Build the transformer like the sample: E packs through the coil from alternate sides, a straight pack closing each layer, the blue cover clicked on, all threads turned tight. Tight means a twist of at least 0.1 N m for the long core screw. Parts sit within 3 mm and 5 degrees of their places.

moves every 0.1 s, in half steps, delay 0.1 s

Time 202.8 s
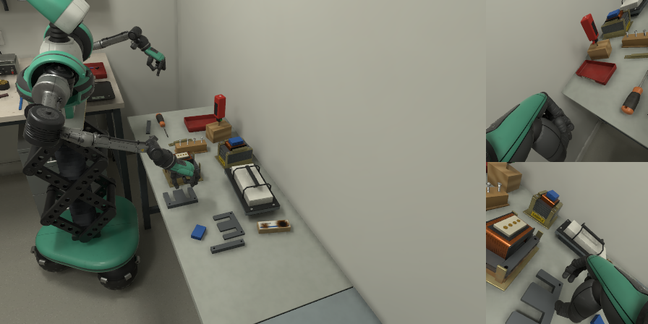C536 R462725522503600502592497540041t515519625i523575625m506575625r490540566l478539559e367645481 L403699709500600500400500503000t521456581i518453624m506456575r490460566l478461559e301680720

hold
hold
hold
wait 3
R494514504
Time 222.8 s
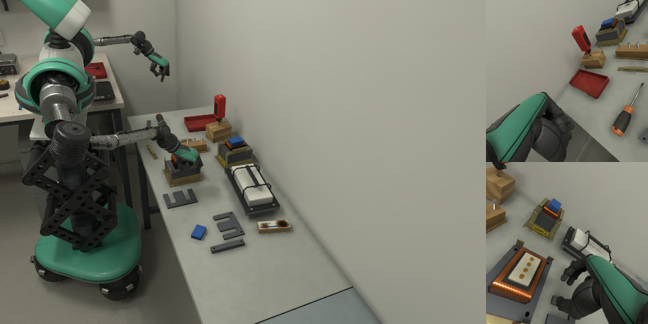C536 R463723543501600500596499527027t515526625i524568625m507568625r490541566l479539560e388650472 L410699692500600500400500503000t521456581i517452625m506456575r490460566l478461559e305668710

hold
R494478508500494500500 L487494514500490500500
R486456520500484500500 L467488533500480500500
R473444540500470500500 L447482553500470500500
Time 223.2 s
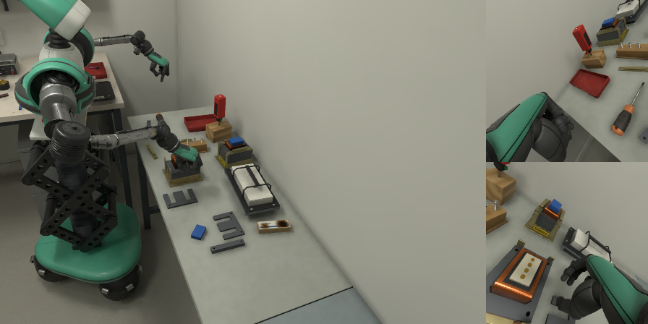C536 R463720544501600500595499530027t515526625i524568625m507568625r490541566l479539560e387649471 L409698694500600500400500498000t521456581i517452625m506456575r490460566l478461559e302672707

R460446559499456502500 L433480568500460500500
R451466572499444502500 L426478576499456502500
R447488581499438502500 L429478573499456502500
R444500584499436502500 L442480559501464503500
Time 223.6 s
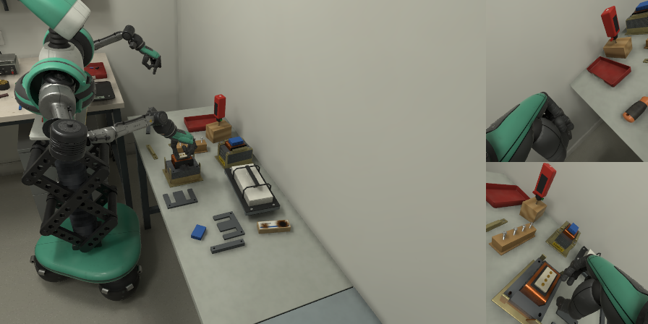C536 R454711557500600500580500560027t515526625i524568625m507568625r490541566l479539560e390649473 L395694709501600499405500470000t521456581i517452625m506456575r490460566l478461559e294682698

R444500584499436502500 L458486543501474503500
R445504582499436502500 L478492523501486503500
R446508583500436500500e552512539 L493496510502494501500
R446512583500436500500
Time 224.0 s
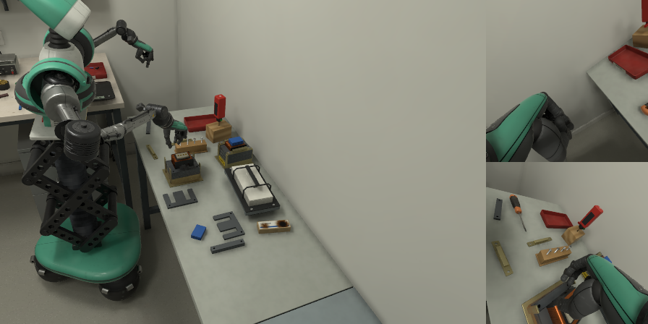C536 R440713577500600498538502593027t515526625i524568625m507568625r490541566l479539560e399652479 L387691716500600500411500455000t521456581i517452625m506456575r490460566l478461559e292684696

R445514582499436502500 L500500500500500500500
R442516583499436502500
R445514582500436500500
R445514582500436500500e557520581
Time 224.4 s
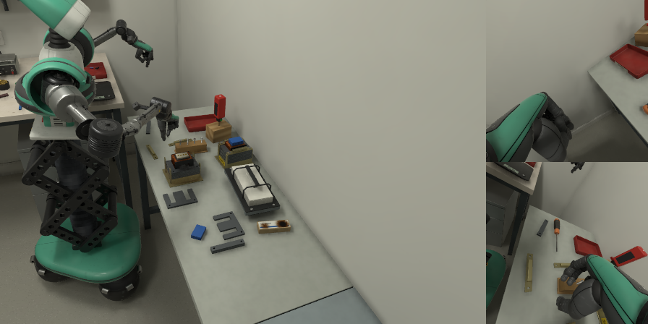C536 R430715593500600497497503600027t515526625i524568625m507568625r490541566l479539560e412656493 L387692716500600500411500455000t521456581i517452625m506456575r490460566l478461559e292684696

R445516582498436499500e554518593 Le497494503
R445516582499438497500e548522601
R444514584500438500500e539524608
R444516584500436500500e531522615
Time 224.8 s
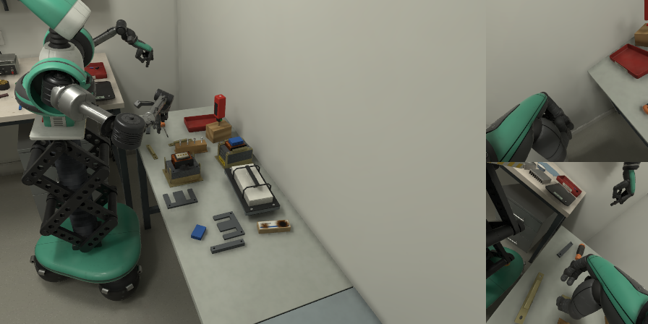C536 R418719611502600496452504587027t515526625i524568625m507568625r490541566l479539560e423661514 L387692716500600500411500455000t521456581i517452625m506456575r490460566l478461559e292683696

R444514584501436498500
R445516582499436497500
R445514582499436497500
R442514583501436498500
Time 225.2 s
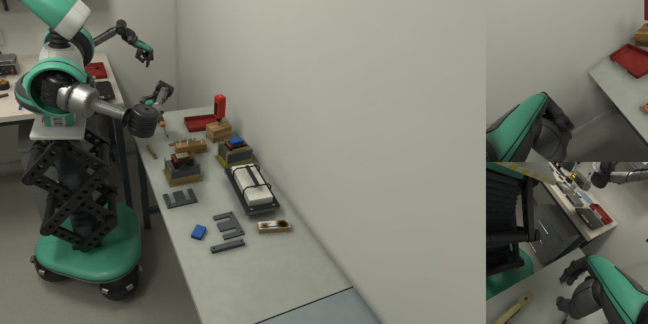C536 R405723632505600497414506550027t515526625i524568625m507568625r490541566l479539560e425665541 L387692716500600500411500455000t521456581i517452625m506456575r490460566l478461559e292683696

R442514583501436498500e473504635
R444514584501438498500e458502635
R447514581502440496500e439514628
R454512567501450498500e436514605
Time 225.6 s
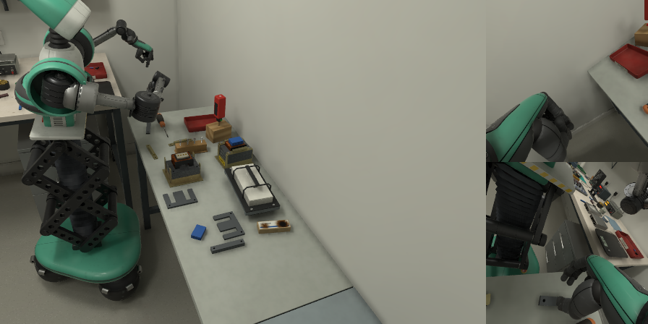C536 R393726649506600499400506506027t515526625i524568625m507568625r490541566l479539560e416667570 L388692716500600500411500455000t521456581i517452625m506456575r490460566l478461559e292683696

R467508549501464498500
R485504524501480498500
R495500506
hold
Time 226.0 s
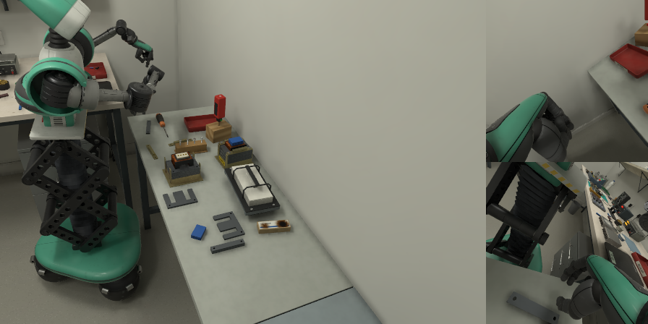C536 R389727656507600500401507488027t515526625i524568625m507568625r490541566l479539560e409667581 L387692716500600500411500455000t521456581i517452625m506456575r490460566l478461559e292683696

hold
R513512495
R526526492
R540540485
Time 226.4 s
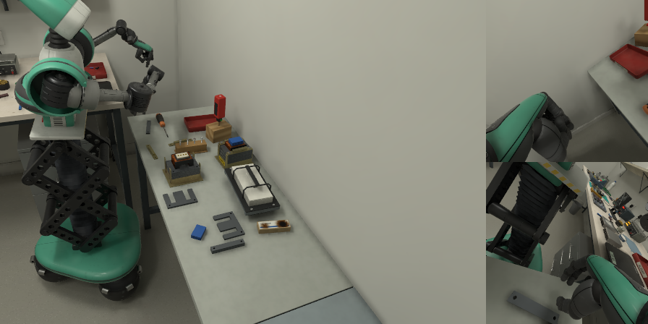C536 R391730655507600500401507489027t515526625i524568625m507568625r490541566l479539560e409668580 L387692716500600500411500455000t521456581i517452625m506456575r490460566l478461559e292683696

R548550482
R540550485
R524544491
R511534496
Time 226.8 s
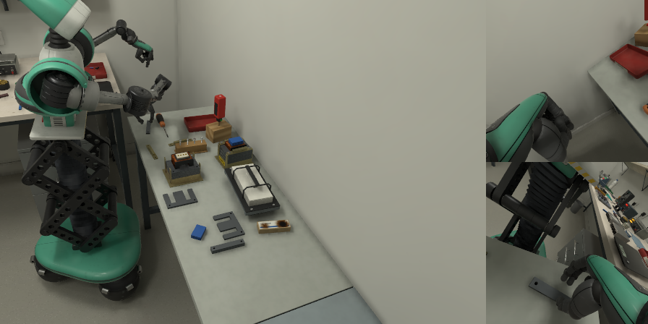C536 R399740652507600500401507489027t515526625i524568625m507568625r490541566l479539560e408672579 L388692716500600500411500455000t521456581i517452625m506456575r490460566l478461559e292683696

R503528499
R500516500
hold
hold
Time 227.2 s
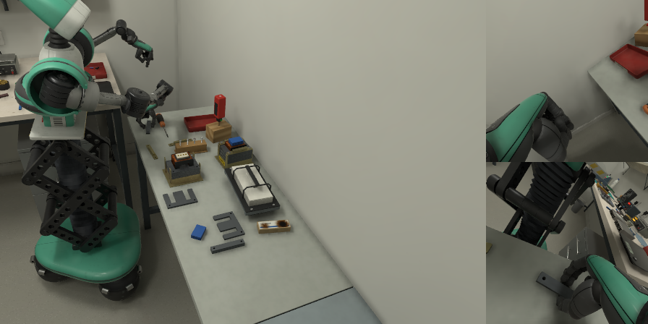C536 R400743652507600500401507488026t515526625i524567625m506567625r490541566l479539560e407673580 L387691716500600500411500455000t521456581i517452625m506456575r490460566l478461559e292683696

Ri500502501
Rt500504500i500499501m500498501
Rt500506500i500496501m500496501
Rt500506500i500495500m500495500
R502506501t500503500i500494500m500494500
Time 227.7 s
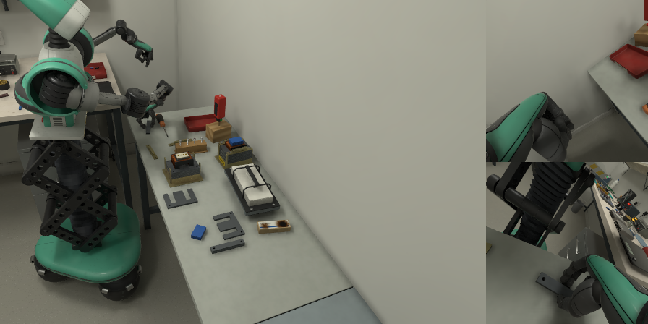C536 R399743652506600500401506488018t515530625i524564626m506563626r490541566l479539560e407673580 L387692716500600500411500455000t521456581i517452625m506456575r490460566l478461559e292683696

Rt500499500i499493500m500494500
Ri499494500m500499500
Ri499495499m500501499
Rt501516496i499494498m499494497r500500499l500500499
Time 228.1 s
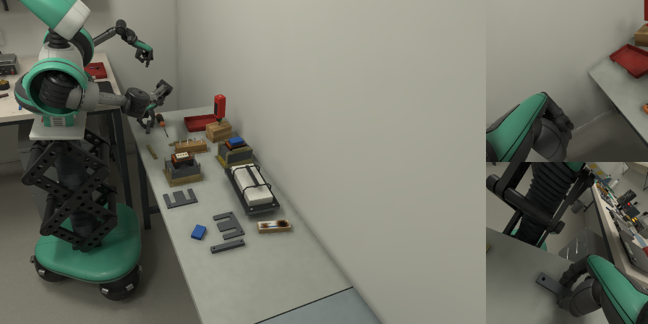C536 R399743652506600500401506488018t515528625i524560626m507561626r490541566l479539560e407673580 L387691716500600500411500455000t521456581i517452625m506456575r490460566l478461559e292683696

Rt503528490i498489495m499487494r500500497l501500497
Rt504535485i497484493m499484493
Rr500500497l501501497
Rt504528488r500500497l501500497
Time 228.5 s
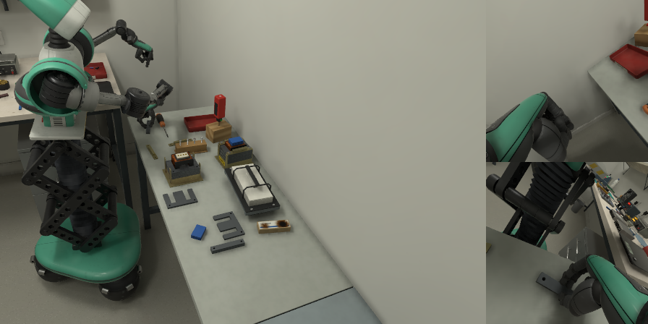C536 R399743652507600501401507488007t514536623i523558625m506559625r490540563l479539557e407673580 L387691716500600500411500455000t521456581i517452625m506456575r490460566l478461559e292683696

Rt504526488l500500498
Rt504527488r500500497l500500498
hold
Rr500501497l500501498
hold
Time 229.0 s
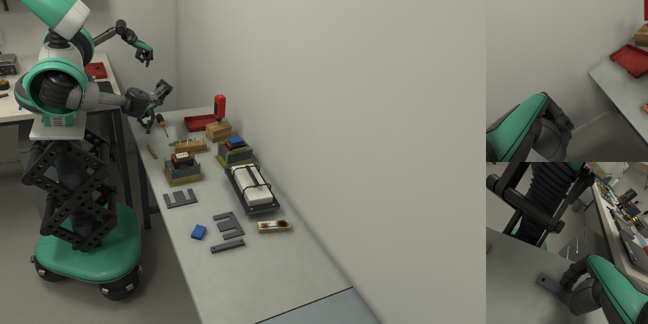C536 R399743652507600501401507489007t514537623i523558625m506559625r490540559l479540554e407673580 L387691716500600500411500455000t521456581i517452625m506456575r490460566l478461559e292683696

hold
R503506499r500501498l500501498
R503498499
R503482499
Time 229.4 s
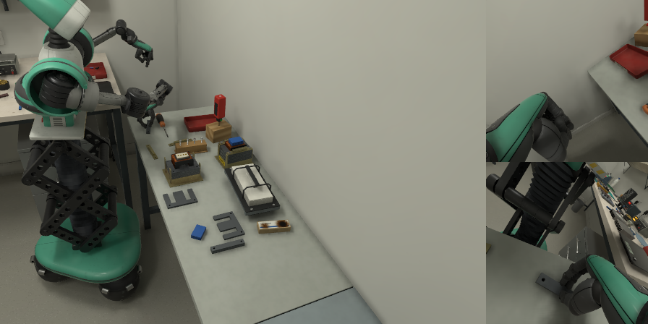C536 R399743652507600501401507489007t514536623i523557625m506558624r490542557l478541552e407673580 L387692716500600500411500455000t521456581i517452625m506456575r490460566l478461559e292683696

R503454499501508498500t505528487r499501499l500501500e525478483
R500428500501518494500e538468471
R496426498499534488500e539468463
R496438500498546486500e535472461
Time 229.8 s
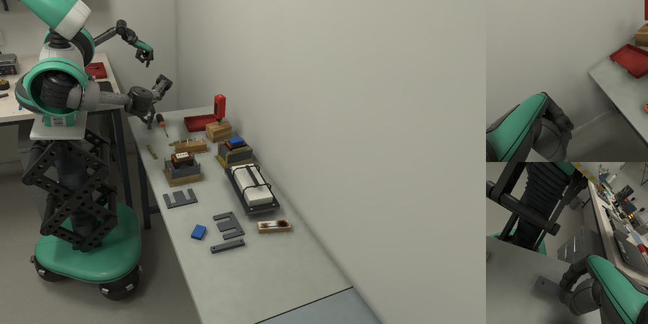C536 R400732652511599500401511498006t513535623i523555624m506558624r489543556l478542551e414668574 L388692716500600500411500455000t521456581i517452625m506456575r490460566l478461559e292683696

R497456501500542487500e527476470
R497472501500530491500
R497484501500516496500
hold
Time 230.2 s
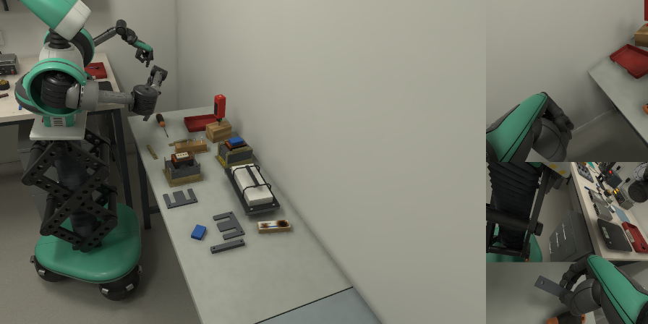C536 R400724652519598495405520525006t513535623i523555624m506558624r489543556l478542551e418664570 L388692716500600500411500455000t521456581i517452625m506456575r490460566l478461559e292683696

hold
R500500500500500500500
B500501500
B499507500
R500498500 B498517500
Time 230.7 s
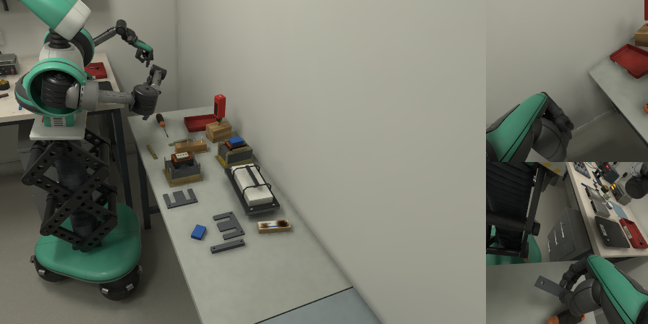C536 R399724653519598495405520525006t513535623i523555624m506558624r489543556l478542551e417664571 L387691717500600500411500455000t521456581i517452625m506456575r490460566l478461559e291683697

B497527500
B497531500
B497529500
B497521500
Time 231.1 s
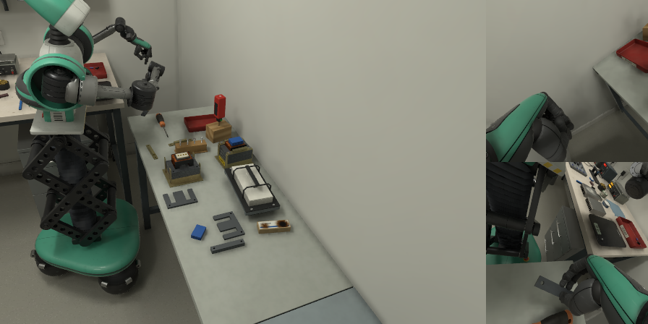C536 R394724665519598495405520525006t513535623i523555624m506558624r489543556l478542551e413664582 L382692729500600500411500455000t521456581i517452625m506456575r490460566l478461559e287683708

hold
hold
hold
hold
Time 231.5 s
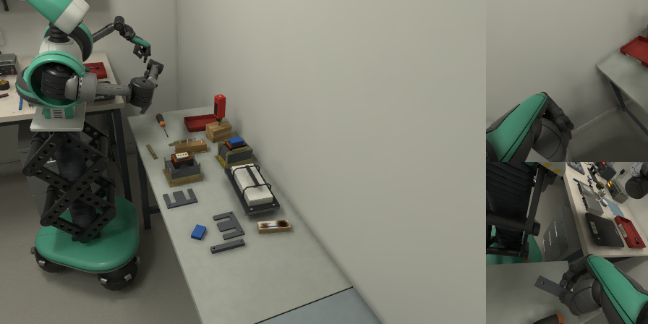C536 R394724665519598495405520525006t513535623i523555624m506558624r489543556l478542551e412664584 L382691729500600500411500455000t521456581i517452625m506456575r490460566l478461559e286683710

hold
hold
hold
hold
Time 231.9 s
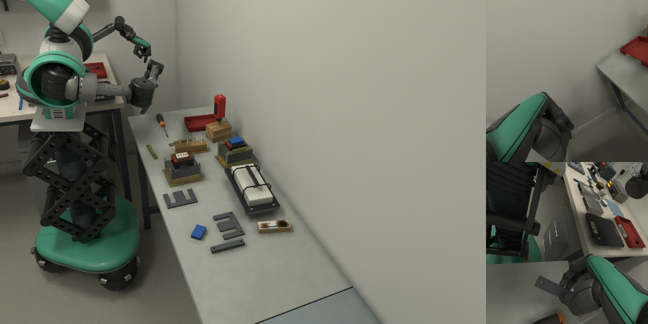C536 R394724666519598495405520525006t513535623i523555624m506558624r489543556l478542551e412664584 L382692731500600500411500455000t521456581i517452625m506456575r490460566l478461559e286683710

hold
hold
R511498481499506497500
R526496457497514497500
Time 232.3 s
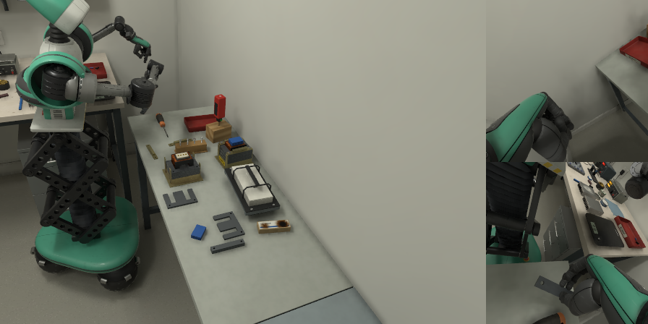C536 R395724663520598494406521528006t513535623i523555624m506558624r489543556l478542551e413664582 L382692731500600500411500455000t521456581i517452625m506456575r490460566l478461559e286683710

R543494430496522494500
R555492413494526493500
R559492404493528492500e529480403
R559492404493530490500e523476403
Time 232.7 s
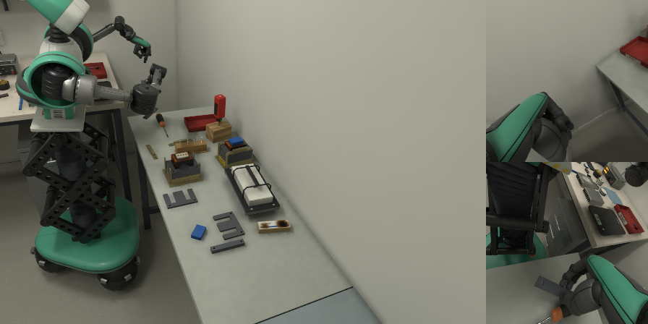C536 R405722647523596487413526542006t513535623i523555624m506558624r489543556l478542551e419662564 L382692730500600500411500455000t521456581i517452625m506456575r490460566l478461559e286683710

R559492406493530490500e514480403
R559492406493530492500e506484406
R561490405493530492500e500482408
R561492405493530492500e494480412
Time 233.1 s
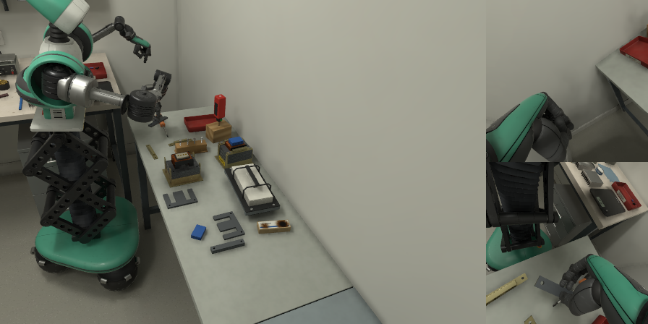C536 R418721626525594478427534559006t513535623i523555624m506558624r489543556l478542551e421658543 L382692730500600500411500455000t521456581i517452625m506456575r490460566l478461559e286683710

R559492404493530492500
R559492404493530490500
R560494407493530492500
R560496407491530491500
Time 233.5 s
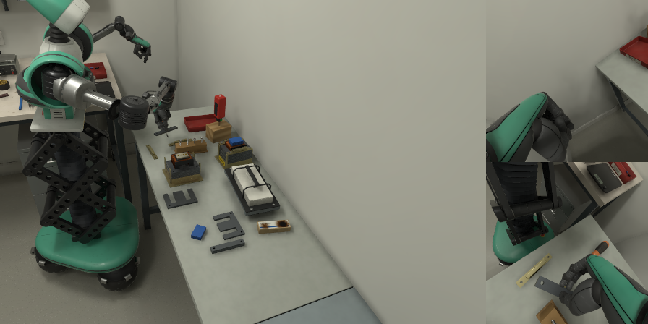C536 R431719605525591468444541572006t513535623i523555624m506558624r489543556l478542551e417655525 L382692730500600500411500455000t521456581i517452625m506456575r490460566l478461559e286683710

R562504408490528493500e477484441
R558512412492528494500
R546520429493522497500
R531524451495514497500
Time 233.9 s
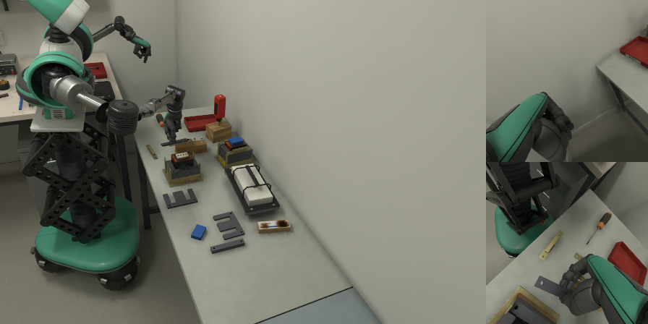C536 R443722586521588458461547579006t513535623i523555624m506558624r489543556l478542551e412653514 L382692730500600500411500455000t521456581i517452625m506456575r490460566l478461559e286683710

R515516476496508498500
hold
hold
R499498502
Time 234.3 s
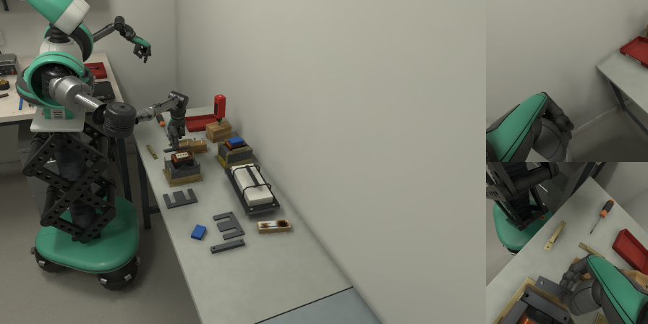C536 R445724583520588456464548580006t513535623i523555624m506558624r489543556l478542551e411654513 L382692730500600500411500455000t521456581i517452625m506456575r490460566l478461559e286683710

R501500498
R506512487498498495500
R510522478496498489500
R512518475
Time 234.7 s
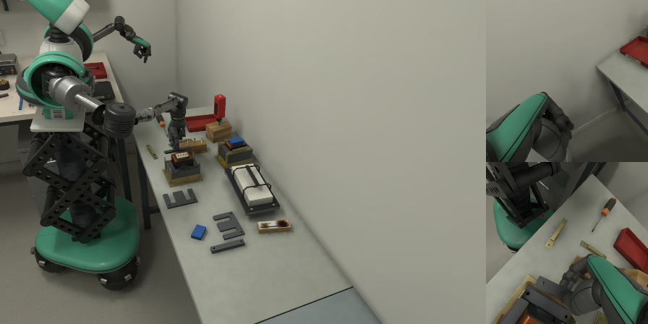C536 R446727580524586455465551578006t513535623i523555624m506558624r489543556l478542551e411654512 L382692730500600500411500455000t521456581i517452625m506456575r490460566l478461559e286683710

R509508476
R504502482
R496500489
R494498493500502500500
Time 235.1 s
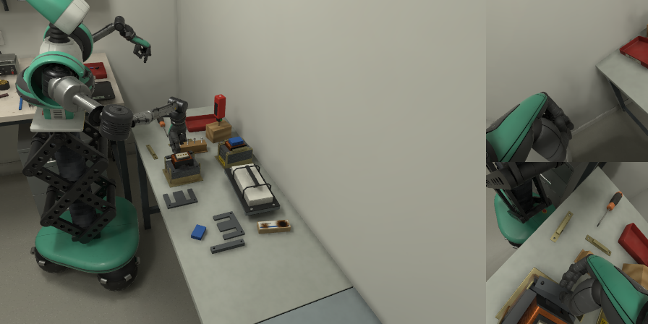C536 R447728577524586455465551579006t513535623i523555624m506558624r489543556l478542551e409654510 L382692730500600500411500455000t521456581i517452625m506456575r490460566l478461559e286683710

R494498493500504500500
R498500495500510500500
R503500495500514500500
R506500492500516500500
